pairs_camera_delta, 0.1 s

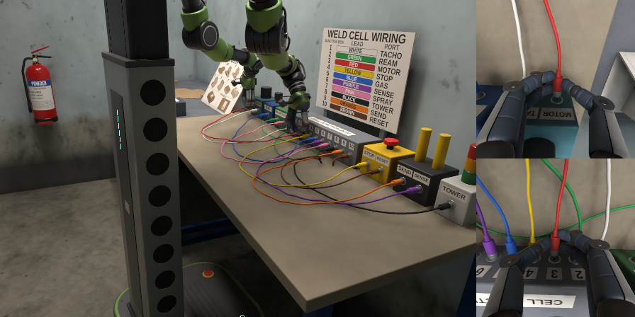R 217 -99 1325, -2 93 36, -53 -32 79, 7, tips 0 -14 144, 12 11 146, -12 10 146. L 43 -246 1686, -2 93 36, -37 -34 86, 8, tips 0 16 144, 12 -9 146, -12 -9 145. Base. Camera 436, 2 -93 -37

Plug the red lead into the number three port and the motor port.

R: position x=+4 y=-1 z=+2 rotation rx=+0.1 ry=+0.0 rz=-0.2 grip=-7 thumb thumb_x=+0 thumb_y=+18 thumb_z=-8 index index_x=+0 index_y=-15 index_z=-7 middle middle_x=+0 middle_y=-16 middle_z=-7 | L: position x=+4 y=+0 z=+1 grip=-8 thumb thumb_x=+0 thumb_y=-18 thumb_z=-8 index index_x=+0 index_y=+16 index_z=-8 middle middle_x=+0 middle_y=+15 middle_z=-7 | base forward=+0 left=+0 turn_left=+0.0
